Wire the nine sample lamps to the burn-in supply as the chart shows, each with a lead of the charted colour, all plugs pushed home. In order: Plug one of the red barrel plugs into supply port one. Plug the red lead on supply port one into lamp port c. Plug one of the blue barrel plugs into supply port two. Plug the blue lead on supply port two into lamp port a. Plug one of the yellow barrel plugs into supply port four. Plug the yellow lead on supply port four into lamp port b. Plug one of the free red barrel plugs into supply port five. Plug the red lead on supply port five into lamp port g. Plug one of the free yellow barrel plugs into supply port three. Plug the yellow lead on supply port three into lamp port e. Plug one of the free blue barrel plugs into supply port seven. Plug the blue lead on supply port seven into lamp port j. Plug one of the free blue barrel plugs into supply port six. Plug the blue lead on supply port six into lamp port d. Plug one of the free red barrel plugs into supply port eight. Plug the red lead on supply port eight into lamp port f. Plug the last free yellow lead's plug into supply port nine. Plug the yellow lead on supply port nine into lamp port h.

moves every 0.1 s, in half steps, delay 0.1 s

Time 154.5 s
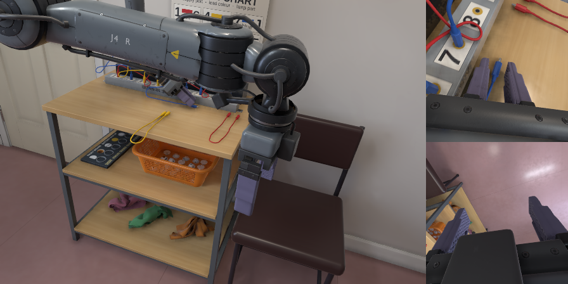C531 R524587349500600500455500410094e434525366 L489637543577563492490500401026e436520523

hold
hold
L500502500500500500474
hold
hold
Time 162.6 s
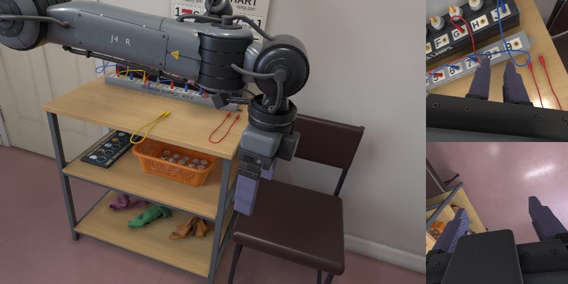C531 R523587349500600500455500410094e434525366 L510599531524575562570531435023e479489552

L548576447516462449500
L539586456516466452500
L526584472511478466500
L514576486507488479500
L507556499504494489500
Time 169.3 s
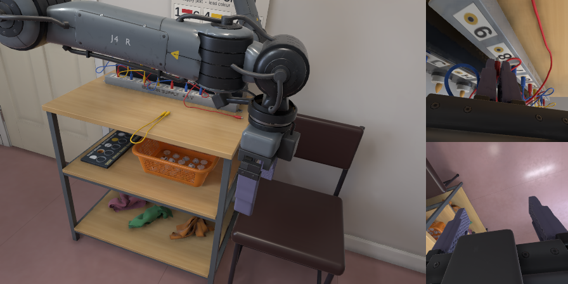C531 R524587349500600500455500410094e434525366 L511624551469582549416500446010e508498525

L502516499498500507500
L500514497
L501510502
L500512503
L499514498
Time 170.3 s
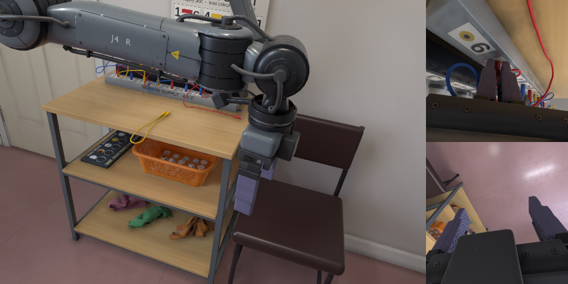C531 R524587350500600500455500410094e434525366 L512630551466581548416497446010e507505517

hold
hold
L502508496499500498500
L502502499500500500513
L500502500
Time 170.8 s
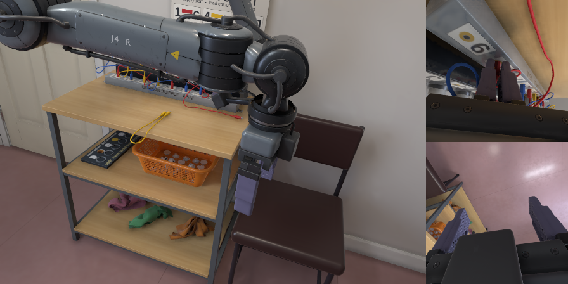C531 R523587350500600500455500410094e434525366 L512630551466580549416497446010e507506516

hold
hold
L502498499
L507486492
L513474484498498497500
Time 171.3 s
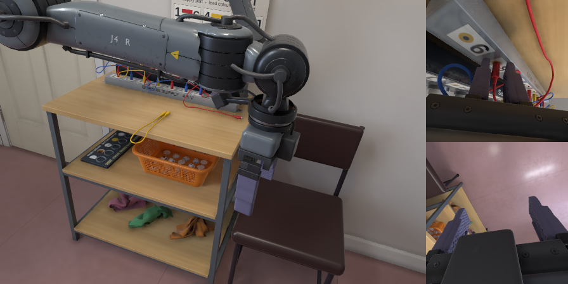C531 R523587349500600500455500410094e434525366 L512630551466581548416497446023e507506516

L529462469490484487500
L538456457480470475500
L541462458476462463500
L534474463474458457500
L527486466473458453500
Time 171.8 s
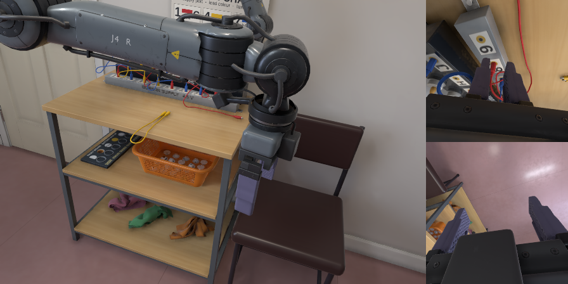C531 R524587350500600500455500410094e435525366 L521620541477593528431505428023e508490533

L521492471475458449500
L515498473475460446500
L509504475477462445523
L505510478478464443500
L502512480480468442500
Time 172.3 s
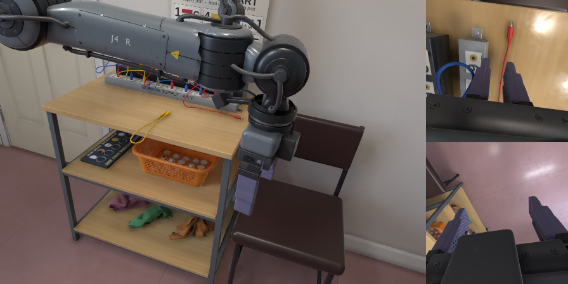C531 R524587349500600500455500410094e435525366 L525619533520598504467511406023e498478549

L499516483481472441500
L498520484481474441500e456584473
L496524485484480447500
L499526488486484453500
L498522494492490468500
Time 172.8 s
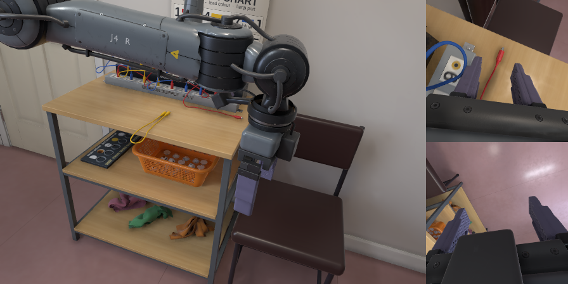C531 R523587349500600500455500410094e435525366 L526624529565576498494503400046e487494545

L496514495496496482500
L500506500
hold
hold
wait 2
L513508500500506500477
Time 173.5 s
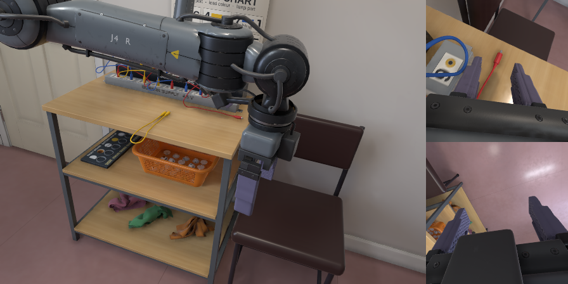C531 R523587349500600500455500410094e435525366 L525627528574568498497500400046e479506539

L527518499500512503500
L538532496500518503500
L538542496500522503500
L523544494500516503500
L515536496
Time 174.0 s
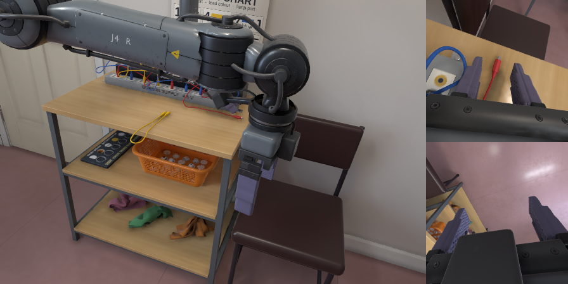C531 R524587349500600500455500410094e435525366 L532633527572569488484500401038e479511533

L507524499501500502500
L503514500
hold
L500502500
L500500500500500500477
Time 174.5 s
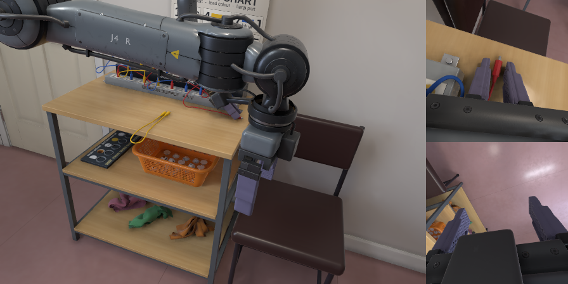C531 R524587349500600500455500410094e435525366 L535639527571569487482500402023e476518525

hold
hold
hold
hold
hold
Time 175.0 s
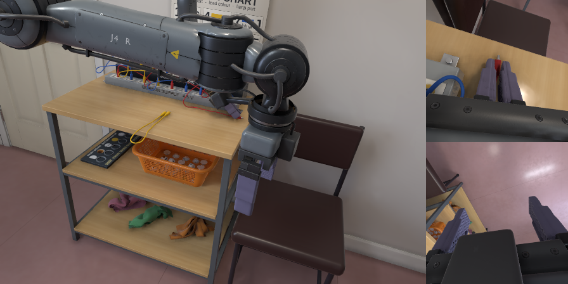C531 R523587349500600500455500410094e434525366 L535639527571569487482500402010e476518525

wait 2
L500492500
L500482500
L502462503501500502500
L501442502502502503500
L501424504505504503500
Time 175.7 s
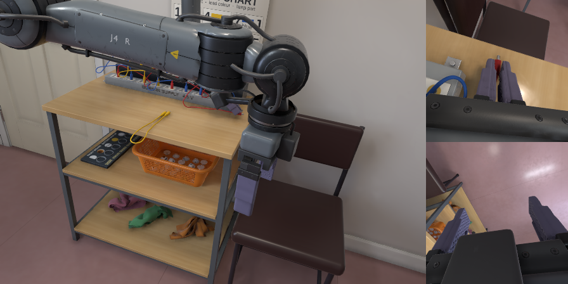C531 R523587349500600500455500410094e434525366 L534633527570570488482501402010e480512531

L497414505509506505500
L491404512514510512500
L485398520519512518500
L475398533527516525500
L462402543533520532500
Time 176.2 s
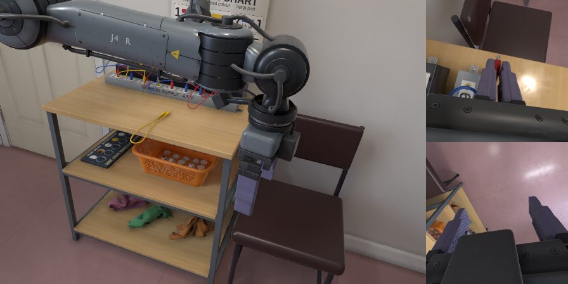C531 R524587349500600500455500410094e434525366 L532607531561579494473513404010e491483550

L451416554538522539500
L441430564542524543500
L435448572541524549500
L431464577541522552500
L431480580541522552500
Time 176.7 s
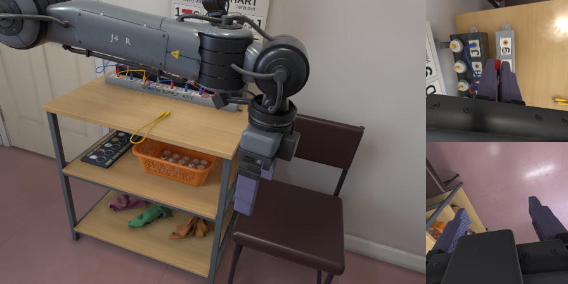C531 R524587349500600500455500410094e434525366 L516588548527595517445530422010e492449558

L430494583539524553500
L430508583536524556500
L431522580535522557500
L434542578533524555500
L437560572530524551500
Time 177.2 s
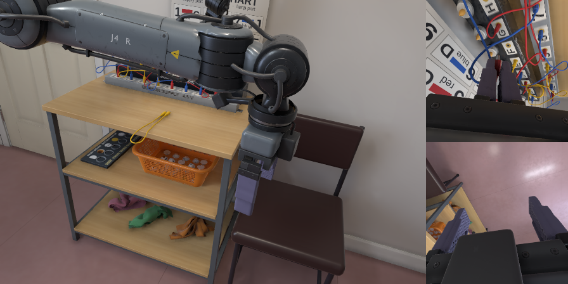C531 R524587349500600500455500410094e434525366 L498589570488587549417518448010e494454557

L447576559523518543500
L459588545516514530500e512620450
L474586525508508517500
L490574510
L497550505
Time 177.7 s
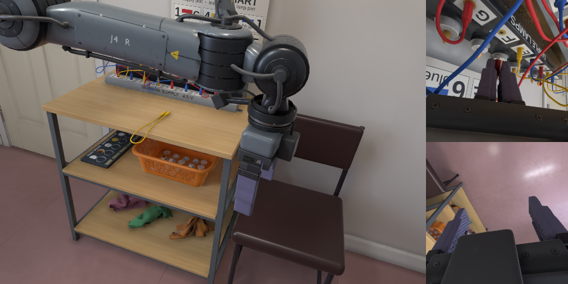C531 R523587349500600500455500410094e434525366 L487610582473572564408500461010e497484546

L498530501
L501514502
hold
hold
hold
L500508497501500502500
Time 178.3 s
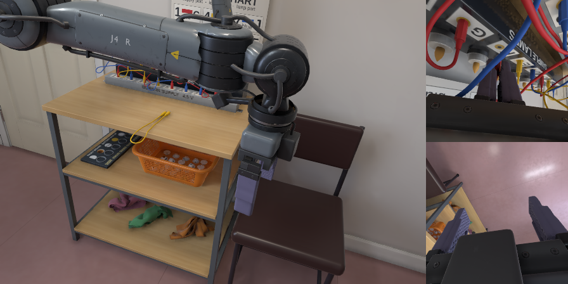C531 R524587349500600500455500410094e434525366 L487616583473572564408500461010e496492542

L502516499500500503500
L500516497500500503500
L498510501
L500512500
L500514500
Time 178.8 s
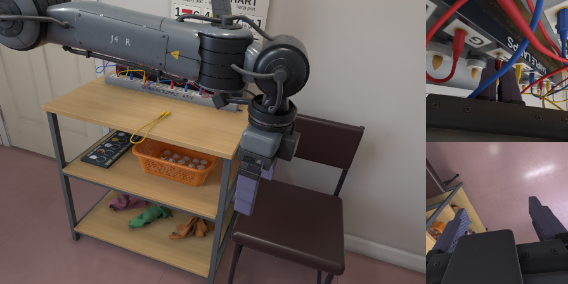C531 R524587349500600500455500410094e434525366 L487619583472571564408498461010e496495539

L501516494498500497500
L503520490495498497500
L503522488
L503524488495500497500
hold
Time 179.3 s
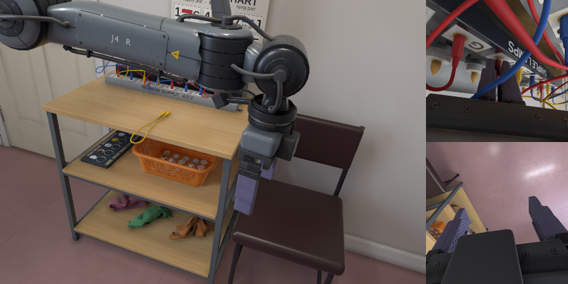C531 R524587350500600500455500410094e434525366 L487621583471571564408498460010e495498537

hold
hold
L501508494497500500500
L499504498500500500513
L500502500
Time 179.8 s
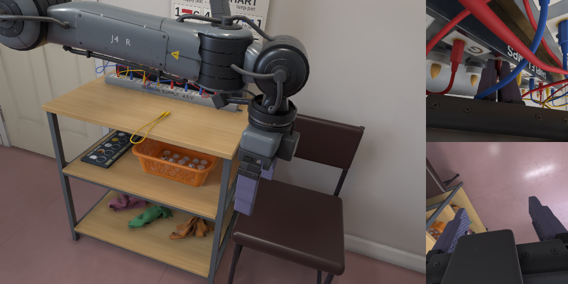C531 R523587350500600500455500410094e434525366 L487622583471571564408499460010e495499537

hold
hold
L499498498
L501484494
L503468490
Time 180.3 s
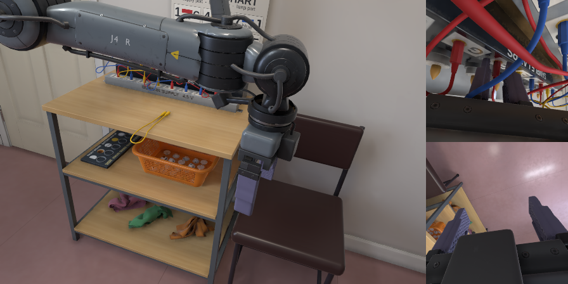C531 R523587349500600500455500410094e434525366 L487622583472571564408499460023e495498537

L505442478501494494500
L500422462500488487500
L491418446499476473500
L481426434498464458500
L473442427498458453500
